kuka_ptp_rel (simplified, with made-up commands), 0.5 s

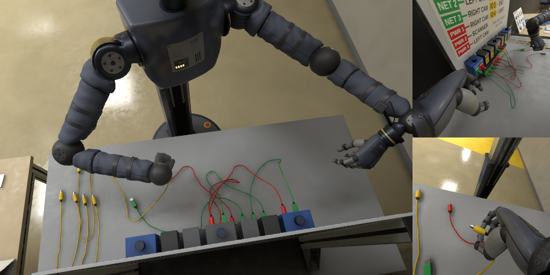R joints 31 52 -53 115 80 -103 -82, 310 -255 99, 1 -33 -94, -77 60 -21, 3, tips 18 33 106, 18 59 108, 7 45 63, -10 43 56, -22 42 51. L joints 72 33 -39 38 94 -102 -46, 615 303 295, -39 -25 -88, -53 85 0, 16, tips 15 -25 125, 15 -69 125, 6 -43 74, -10 -40 66, -21 -39 60. Torso joints 852. Base. Camera 671 -230 1108, -36 20 -91, 47 88 1

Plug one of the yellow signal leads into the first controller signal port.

R: PTP_REL {A1 14.58, A2 -4.47, A3 -16.57, A4 0.85, A5 -3.98, A6 -0.13, A7 -9.08}
R: GRIP(0.0)
R: SET_thumb({thumb_x 0.1, thumb_y -2.8, thumb_z 0.6})
R: SET_index({index_x 0.1, index_y 1.6, index_z 1.4})
L: PTP_REL {A1 -0.21, A2 0.00, A3 0.00, A4 0.01, A5 -0.01, A6 0.15, A7 -0.14}
L: GRIP(15.9)
SET_torso({t1 2.1})
